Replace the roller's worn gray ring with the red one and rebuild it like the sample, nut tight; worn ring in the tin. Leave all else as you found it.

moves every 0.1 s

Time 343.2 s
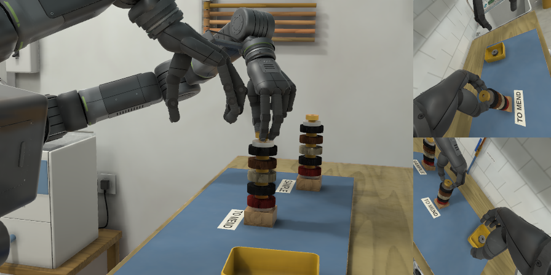C511 R497531457500600500599500514067t515505624i521587625m504588625r488588622l473590609e418510404 L525546507500600500461500592026t515473624i524432625m507432625r490458556l478458551e479528590

L499499499500449500500t501505500i500496500m500496500r500500503l500500503e490476505
L499499499499447500500t500504500i500498500r500501503l500501504
L498499499499445500500m500499500r500501506l500501503
L498499499500444501500l501502505
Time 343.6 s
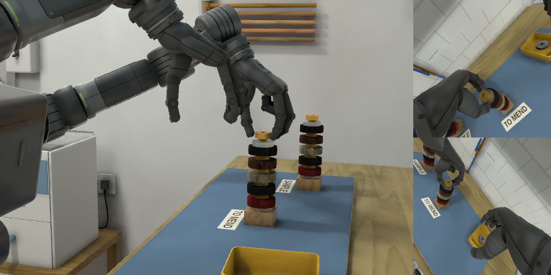C511 R497531457500600500599500513067t515505624i521587625m504588625r488588622l473590609e418510404 L525546507500600500407500537034t515478624i524429625m507428625r490459560l478459555e476518588

L499499499500442501500e498477456
L500499499500441500500r500500502
L499499499501441500500r500500502l500500502e494482442
L498499500501441501500r500500502e489483437
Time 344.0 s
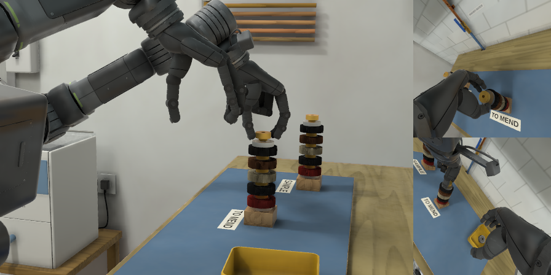C511 R497531457500600500599500513067t515505624i521587625m504588625r488588622l473590609e418510404 L526547506500600499412500452035t515478624i524429625m507428625r490459564l479461559e474509568

L498499500501441501500r500500502e485490434
L498499500500453500500e489499445
L498497500500477499500
L499498502500494500500
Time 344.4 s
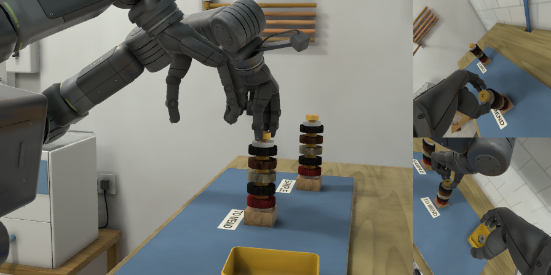C511 R497531456500600500599500513067t515505624i521587625m504588625r488588622l473590609e418510404 L525546506500600500460500408035t515478624i524429625m507428625r490460566l479461560e470506548

hold
hold
L499500500500502500500t500495500i500505500m500505500
hold
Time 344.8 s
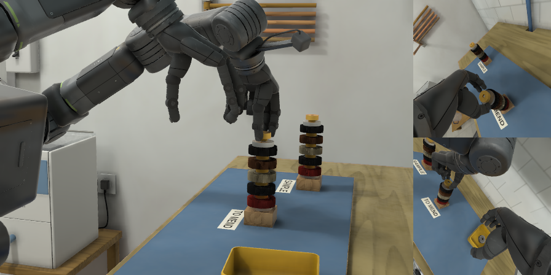C511 R497531457500600500599500514067t515505624i521587625m504588625r488588622l473590609e418510404 L525546506500600500460500408032t515477624i524430625m507429625r490460566l479461560e470506547

L499499501500502500500t500495500i500505500m500505500
L499499501500503500500t500496500i500505500m500505500
L499499501500504500500t500496500m500501500
L499499501500507500500t500495499i499502499m499503499l500500499
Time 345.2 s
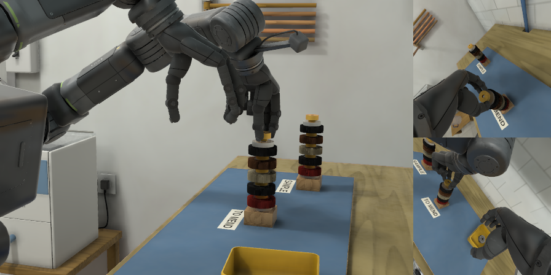C511 R497531457500600500599500514067t515505624i521587625m504588625r488588622l473590609e418510404 L525546506500600500456500410024t515473625i524435626m507434626r490460566l479461560e470506548

L499499501500518500500t501484495i498506498m499507497r500500497l500500498
L499499502500531500500t501480493i498508497m499510496l501500497
L499499503499544500500t501482494i499509497r500500497e500490546
L498498502499554500500t500481494i499511497m500512496r500500497l501499497
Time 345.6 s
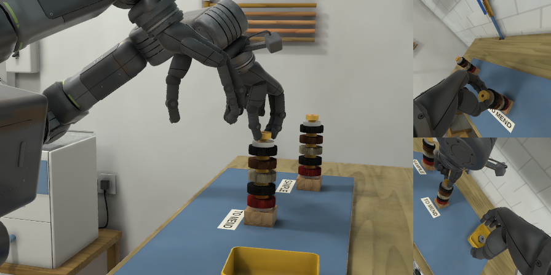C511 R497531457500600500599500513067t515505624i521587625m504588625r488588622l473590609e418510404 L526547506500600500422500438020t516470624i524436625m506434625r490460563l479461557e470503562

L498499502499557500500t501478492i498512496m500513495
L499499502499558500500t500475491i498513496m500514495r500500497l500500498e504514554
L499499502500558500500t500474490i498513496m500514494r500500497l500500498
L499498501500556500500l500500498
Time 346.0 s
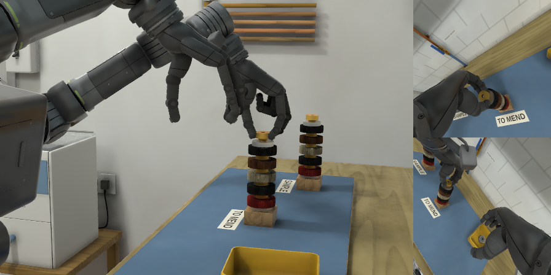C511 R497531457500600500599500513067t515505624i521587625m504588625r488588622l473590609e418510404 L525547506500600501402500520020t516470624i524436625m506435625r491460560l479460554e472508585

L500499501499554500500r499499497l500499498e508529528
L500499501499551500500
L500498501499551500500e518542502
L500498501499553501500r500499499l500499499e522544485
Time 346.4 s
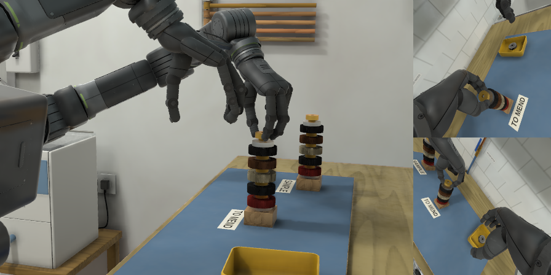C511 R497531457500600500599500513067t515505624i521587625m504588625r488588622l473590609e418510404 L525547506500600501446500584020t516470624i524437625m506435625r490459557l478459552e477522592

L501499502500553501500
L499499500500555500500
L498499500499547500500t499474490r500499499l500500499
L498499500499527500500
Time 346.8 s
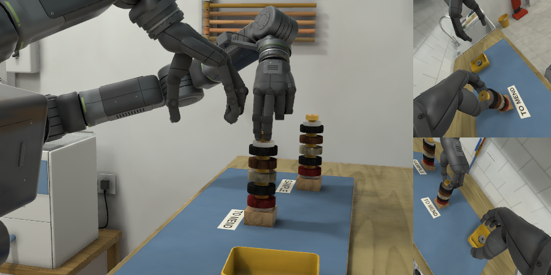C511 R497531457500600500599500513067t515505624i521587625m504588625r488588622l473590609e418510404 L526547507499600500519501598020t516470624i524437625m506435625r490458556l478458551e483530578

Lt498480493i498510497m500511496r500499499
Lt499482494i499508497m500510496
hold
hold
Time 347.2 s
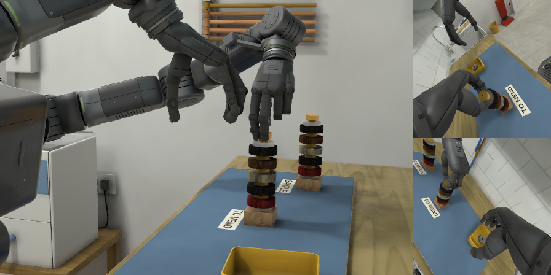C511 R497531457500600500599500513067t515505624i521587625m504588625r488588622l473590609e418510404 L525547507499600499526501596020t515471624i524437625m506434625r490457556l478458551e483530575

hold
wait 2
L499499500500496500500t499489497i499505499m500506498
L499499500500491500500t500498500i500501500m500501500
L499499501501480500500t500501500i500499500m500499500
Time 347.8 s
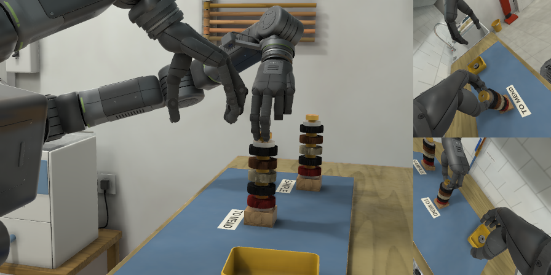C511 R497531457500600500599500513067t515505624i521587625m504588625r488588622l473590609e418510404 L525547507500600500520500598022t514472624i524436625m507433626r490457556l478458551e483531577

L499499501501468500500t501501500i500498500m500499500
L499499501500458499500t501501500i500498500m500498500e492493532
L499499501500452499500t501502500i500497500m500498500
L498499500499449500500t501505500i500495500m500496500r500502502l500501502
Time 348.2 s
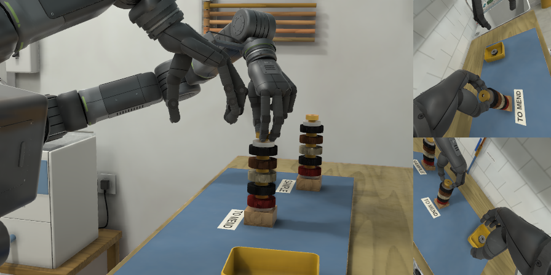C511 R497531457500600500599500514067t515505624i521587625m504588625r488588622l473590609e418510404 L526547507500600501462499592027t515474624i525433625m507431626r490457556l478458551e479528590

L498499499499449500500i499494500r500501503l500501503e490479508
L498499499500449500500t500503500i499496500r500502507l501502506
L498498499500447500500i499499500l501501504
L499498498500444500500m500500499e496473468
